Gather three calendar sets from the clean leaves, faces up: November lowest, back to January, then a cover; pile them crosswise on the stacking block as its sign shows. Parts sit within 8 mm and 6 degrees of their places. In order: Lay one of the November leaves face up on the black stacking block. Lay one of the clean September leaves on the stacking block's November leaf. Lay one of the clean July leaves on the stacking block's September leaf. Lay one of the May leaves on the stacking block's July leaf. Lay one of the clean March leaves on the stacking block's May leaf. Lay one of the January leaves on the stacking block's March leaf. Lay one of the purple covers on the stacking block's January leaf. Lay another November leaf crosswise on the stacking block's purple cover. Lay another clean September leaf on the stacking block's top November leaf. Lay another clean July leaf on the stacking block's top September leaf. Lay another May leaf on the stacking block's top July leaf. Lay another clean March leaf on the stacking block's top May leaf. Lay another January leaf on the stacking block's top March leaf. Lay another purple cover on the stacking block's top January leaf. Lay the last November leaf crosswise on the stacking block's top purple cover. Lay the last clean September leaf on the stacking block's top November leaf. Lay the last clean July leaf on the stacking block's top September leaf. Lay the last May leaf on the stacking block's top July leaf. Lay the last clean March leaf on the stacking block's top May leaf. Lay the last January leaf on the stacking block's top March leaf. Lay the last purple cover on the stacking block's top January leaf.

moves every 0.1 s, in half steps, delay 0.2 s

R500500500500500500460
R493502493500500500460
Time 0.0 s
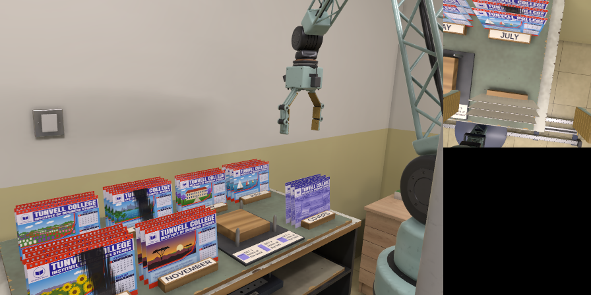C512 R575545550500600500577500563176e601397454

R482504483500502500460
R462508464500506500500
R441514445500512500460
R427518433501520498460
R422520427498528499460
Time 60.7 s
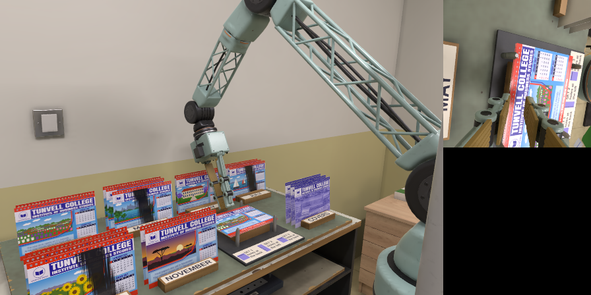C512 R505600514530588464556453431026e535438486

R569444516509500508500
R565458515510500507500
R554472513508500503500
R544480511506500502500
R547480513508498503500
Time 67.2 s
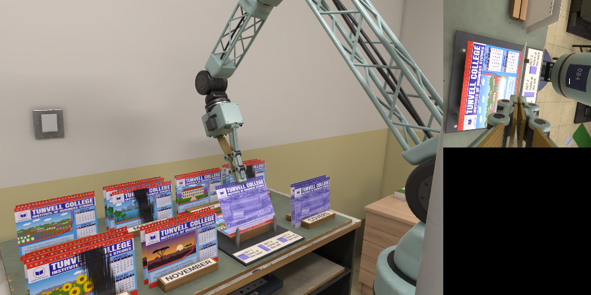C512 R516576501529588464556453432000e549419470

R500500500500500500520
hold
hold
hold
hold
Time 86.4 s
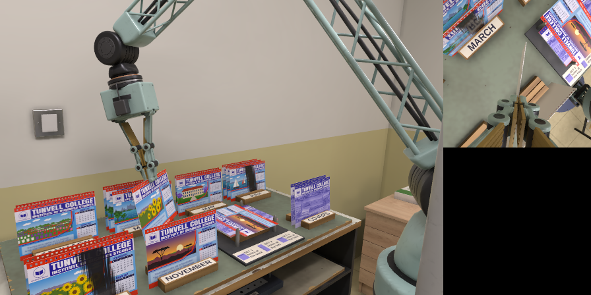C512 R456563464526596494595473486000e526418433

R575506561504460488500
R576506555504462488500
R580506553504462488500
R584506548506460487500
R580506538505464489500
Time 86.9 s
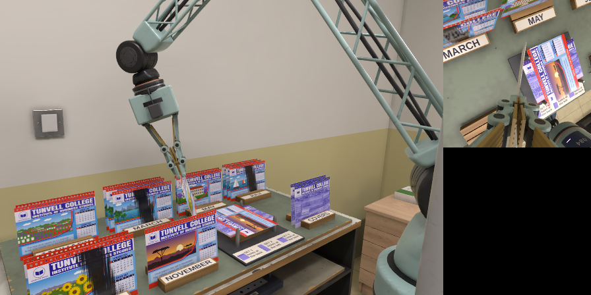C512 R477565481535594507591465521000e532415436

R568504528507470490500
R555502523506476492500
R543504515505482493500
R549506517502480494500
R566508521503474492500
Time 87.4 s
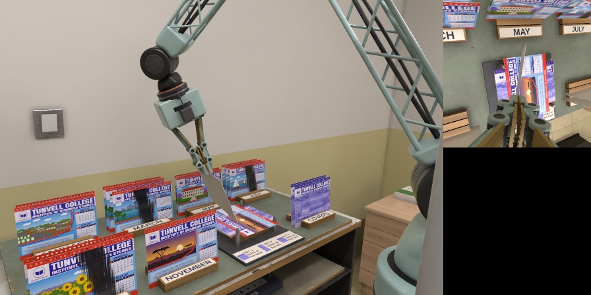C512 R492566488537591519582459540000e540410434

R584510529505472493500
R593516535505474493500
R582522532503480495500
R557532527502490497500
R531532514502496497500
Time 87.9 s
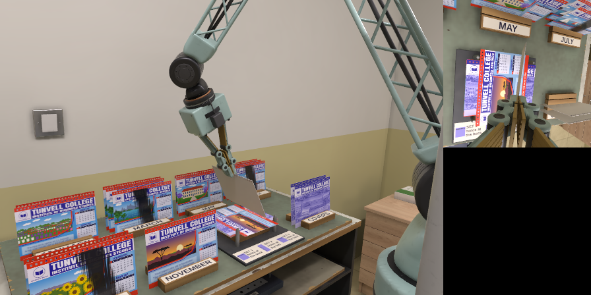C512 R512569495535589528570455555000e550405434

R512530508
R503520499
hold
hold
hold
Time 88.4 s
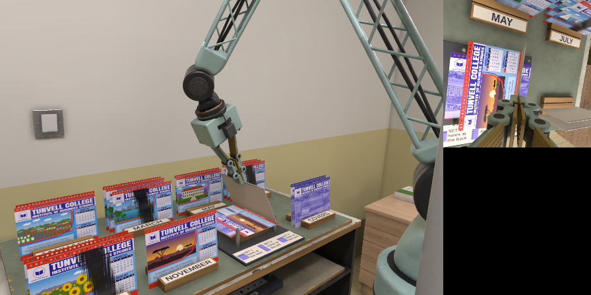C512 R516575497537588530568453556000e547407437

hold
R500500500500500500520
hold
hold
hold
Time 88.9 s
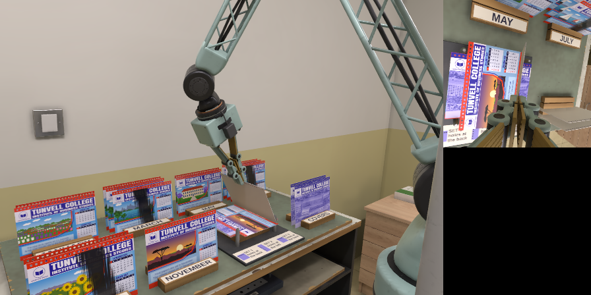C512 R516575497536588530568453556022e548407437

hold
hold
R495506497
R487516491
R477530484
R470544477
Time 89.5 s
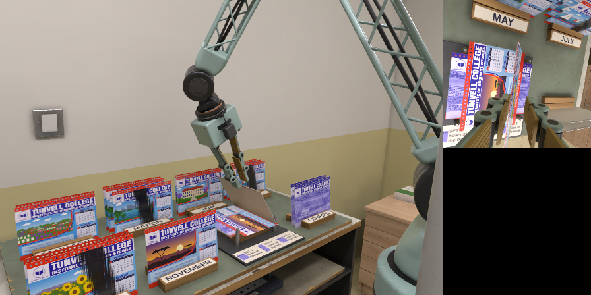C512 R515577497536588530568453556026e546407437

R469558474
R470564477
R476564481
R481560485
R485552487
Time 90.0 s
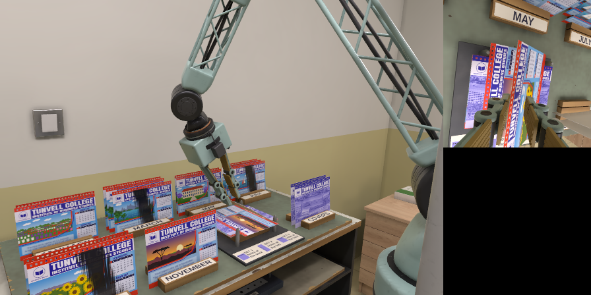C512 R507593490537588530568452556026e531416439

R490540490
R490528493
R490520493
R488512492
R488504489
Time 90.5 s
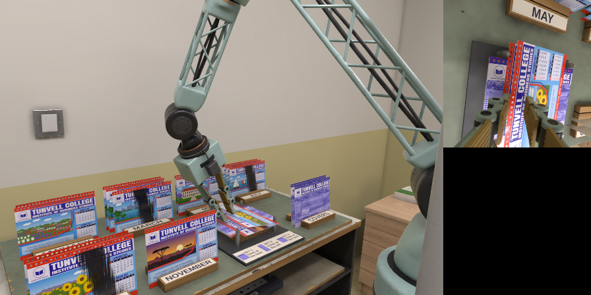C512 R504601488537588530568453556026e523422440

R491500492
hold
R500500500
hold
hold
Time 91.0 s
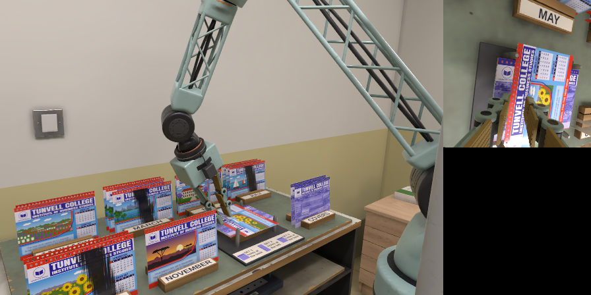C512 R502602487536588530568453556026e522423439

R501484503
R502468508500502500483
R508452535501510503500
R512448560501518506500
R517454575500528507500
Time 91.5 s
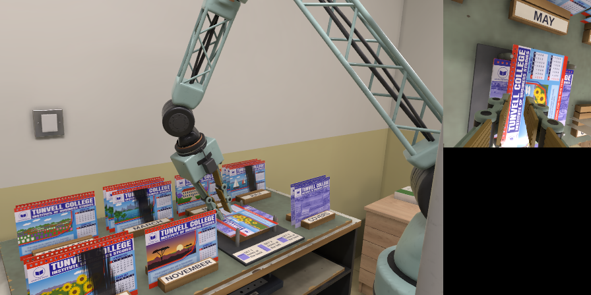C512 R503596489536589529570454554025e527419440

R517464575502534508500
R514474578502538508500
R516478576503538509500
R516478576503538509500
R517480575503536509500
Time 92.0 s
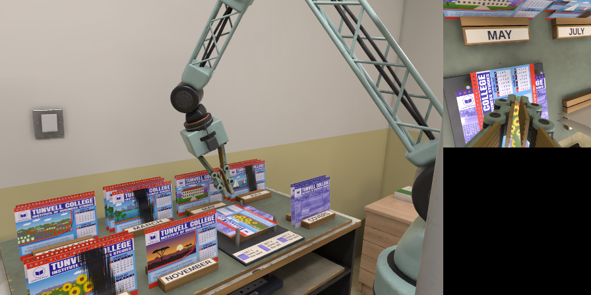C512 R506586509536592517587461530008e537417452

R517480575503536509500
R518480576503536509500
R517480577505536511500
R517482577506536509500
R516482576503538509500
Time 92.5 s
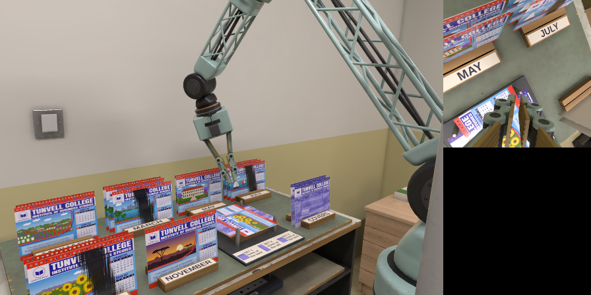C512 R511581529531595506595469498008e546418465

R516484576503538509500
R517486577503536509500
R516486576503536509500
R516488579505536511500
R517490577505536511500
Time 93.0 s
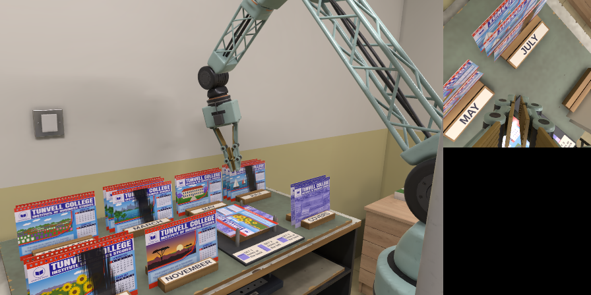C512 R514576550523597497591477465008e552422478

R516492576503536509500
R516494579503536509500
R516496579505536511500
R517498577505536511500
R516502579503530509500
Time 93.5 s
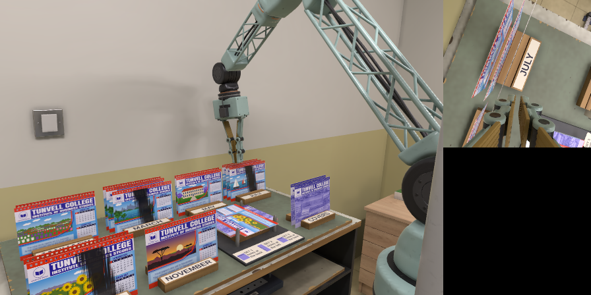C512 R519574572512599492573486433008e559428491

R516504576503522507500
R512504557504512505500
R505504535503504502500
R504502515
R501502506503500499500
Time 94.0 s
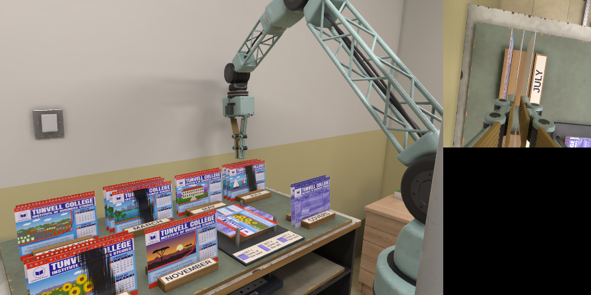C512 R521575587506599491563489423008e563435502

hold
hold
R505510503
R513518506
R518526510
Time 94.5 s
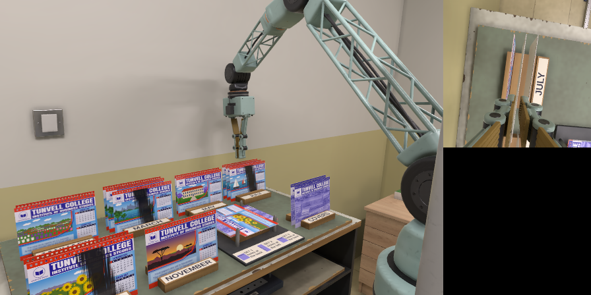C512 R522576588506599492563490423008e563435502

R516528509
R513528506
R509524504
R505514503
R503506502
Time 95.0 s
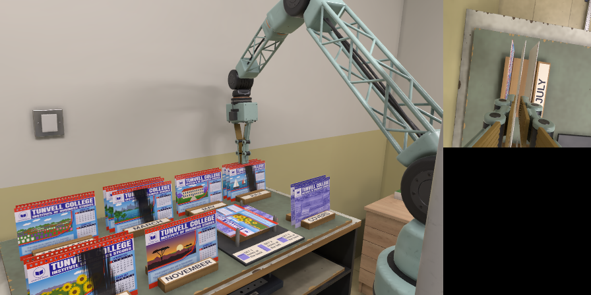C512 R526583590506599492563490423008e564437505

hold
hold
R500500500500500500492
hold
hold
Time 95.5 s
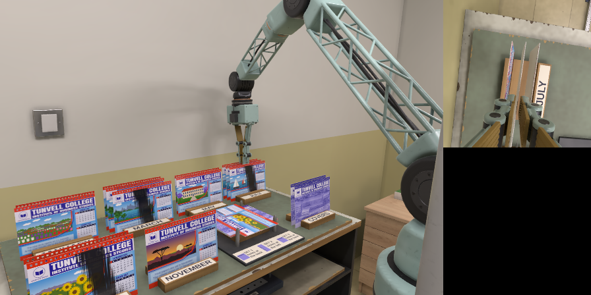C512 R526583590506599492563490423008e564438505

hold
R500490500
R497474501
R495446504
R494416508
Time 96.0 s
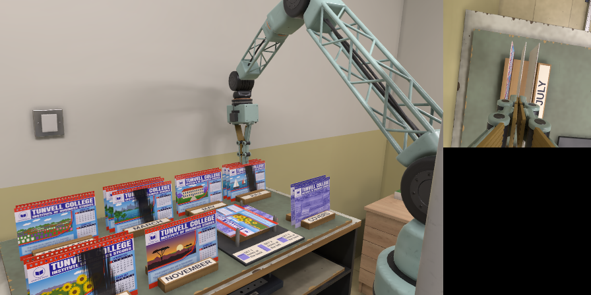C512 R526581590506600492563490423000e565437505

R494396508
R494386508
R493390507
R492394504
R494410488
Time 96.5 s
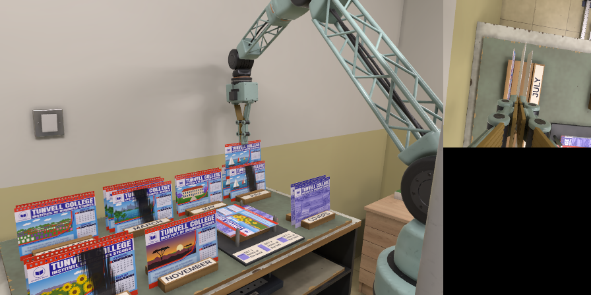C512 R524552592506600493563491423000e567430498

R496436463
R498464440497492498500
R494492428495478497500
R489510427493468493500
R488516433491464492500
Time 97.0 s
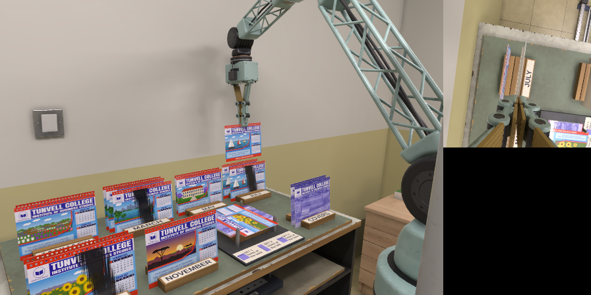C512 R523541579508599492571489430000e569421488

R487516438491462492500
R487518438491462492500
R485518437492462490500
R487516435494462491500
R486516432495462489500
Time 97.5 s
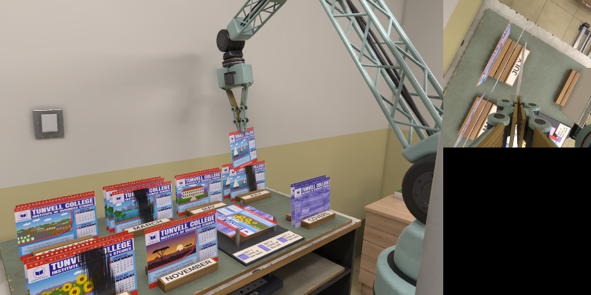C512 R520545564518598492588481456000e564417479

R487516428495462489500
R487518428497462491500
R488516426497462491500
R489516424497462491500
R487518423497464491500
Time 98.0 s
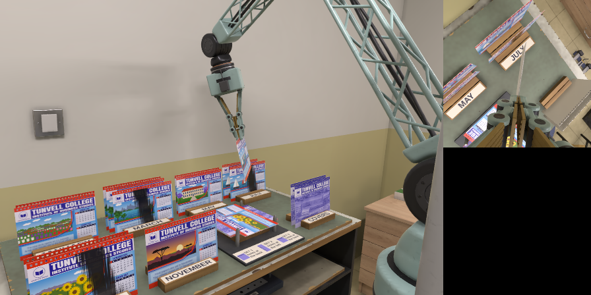C512 R516550544529596499595471493000e559413467

R490518420497464491500
R491520421498462492500
R494522421498462492500
R496524417500462490500
R496528417501464491500
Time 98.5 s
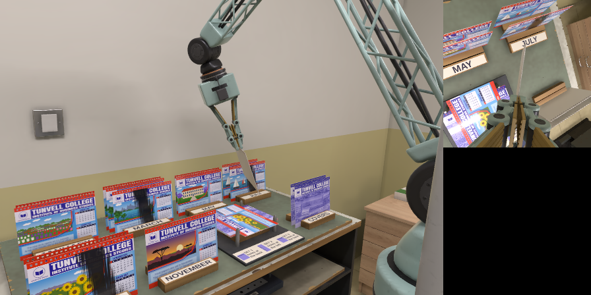C512 R515555525536593510590463522000e556408452

R499530417501464491500
R501538421500464493500
R502546423500464493500
R503552436501470496500
R503556456499482497500
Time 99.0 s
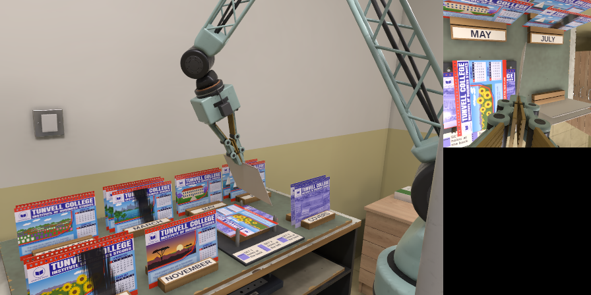C512 R515565502537588528572453552000e553404438

R503550478497492498500
R500536493
R500520500
hold
hold
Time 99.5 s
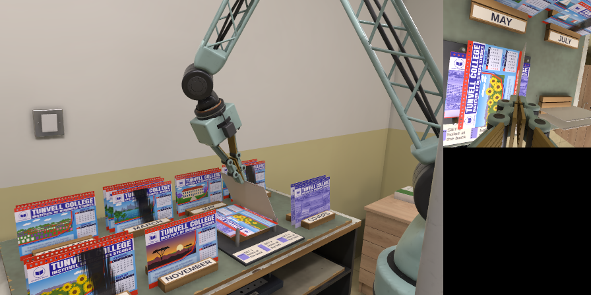C512 R516575498537588530568453556000e547407437

hold
hold
R500500500500500500520
hold
hold
hold
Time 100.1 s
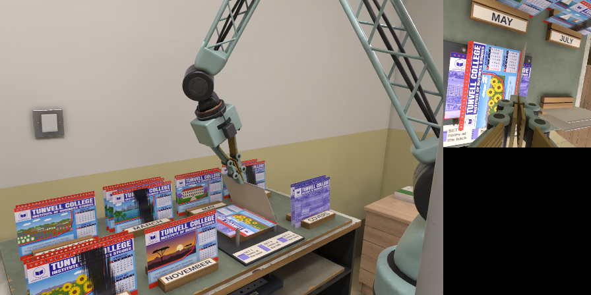C512 R516575498537588530568453556000e547407437

hold
hold
R495506497
R488514489
R478530482
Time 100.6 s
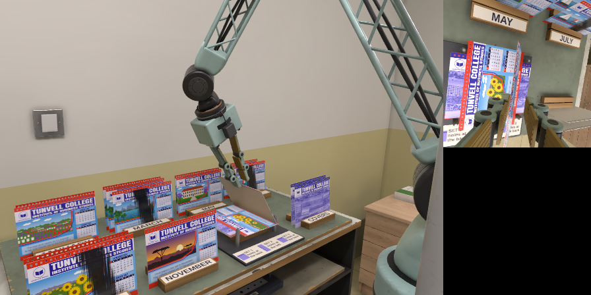C512 R515576497536588530568453556026e547407437

R470544477
R468558476
R471564478
R478564480
R480560484
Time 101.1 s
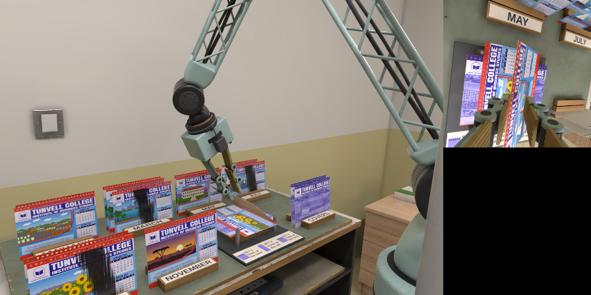C512 R508588492537588530568452556026e534414438

R485552487
R488540492
R491528492
R491520492
R488512492
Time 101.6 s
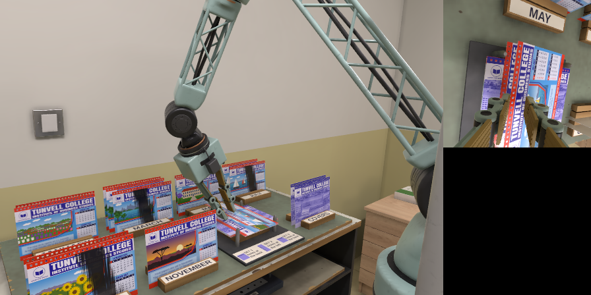C512 R505600488537588530568452556026e524422440

R488504492
R491500492
R496500495
R498500499
hold
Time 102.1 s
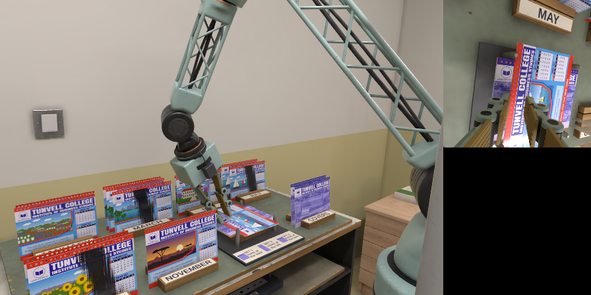C512 R502602486537588530568453556026e522423439

hold
R499484502
R498468506502502501483
R492456519501512506500
R483456535500522507500
R479462541500532507500
